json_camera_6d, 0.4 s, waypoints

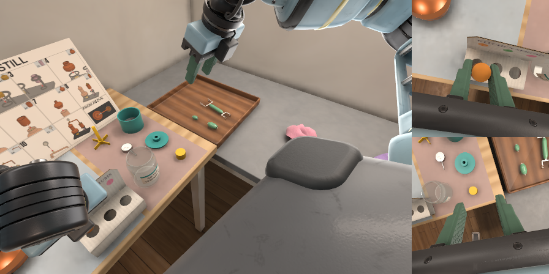R -16 -144 454, -31 43 85, 67 -53 52, 43. L -248 149 380, -40 39 83, 59 -59 56, 24. Base. Head -43 46. Camera 1323, 0 -69 -72
{"right": {"position": [-0.016, -0.144, 0.454], "rotation": [-0.673, -0.729, 0.122, 0.669, -0.532, 0.519], "gripper": 0.043}, "left": {"position": [-0.248, 0.149, 0.380], "rotation": [-0.704, -0.710, -0.003, 0.589, -0.586, 0.557], "gripper": 0.024}, "base": [0.000, 0.000, 0.000], "head": [-0.745, 0.807]}

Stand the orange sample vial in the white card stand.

{"right": {"position": [-0.015, -0.144, 0.454], "rotation": [-0.673, -0.729, 0.122, 0.670, -0.531, 0.519], "gripper": 0.043}, "left": {"position": [-0.258, 0.161, 0.404], "rotation": [-0.700, -0.715, 0.001, 0.596, -0.582, 0.553], "gripper": 0.000}, "base": [0.000, 0.000, 0.000], "head": [-0.745, 0.807]}
